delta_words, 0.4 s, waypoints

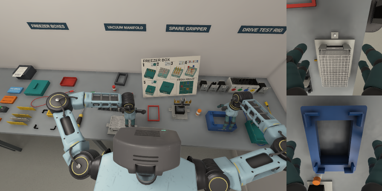R 497 851 423, 0 100 0, -8 0 -100, 112, tips 19 -76 126, 19 75 126, -19 76 125, -19 -76 125. L -94 833 404, 0 100 0, -9 0 -100, 101, tips 19 59 131, 19 -58 131, -19 -59 131, -19 59 131. Base. Camera 943, -2 82 58, 100 3 0

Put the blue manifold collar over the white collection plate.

R right 1 down 30 tipaway 0t500512506i500489506m500489506r500512506 L right 0t500500500i500500500m500500500r500500500 B500500500
